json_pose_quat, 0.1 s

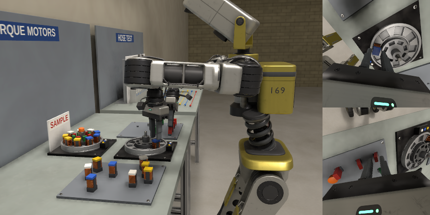R 346 -254 49, 2 40 -92, -1 92 40, 21. L 360 7 74, 0 0 -100, 78 -63 0, 27. Base. Camera 116 1102 422, 19 -96 -21, -98 -19 -2
{"right": {"position": [0.346, -0.254, 0.049], "rotation": [0.011, -0.003, 0.979, 0.205], "gripper": 0.021}, "left": {"position": [0.360, 0.007, 0.074], "rotation": [0.002, -0.902, -0.431, 0.000], "gripper": 0.027}, "base": [0.000, 0.000, 0.000]}

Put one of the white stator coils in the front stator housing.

{"right": {"position": [0.345, -0.250, 0.037], "rotation": [0.010, -0.007, 0.979, 0.205]}}
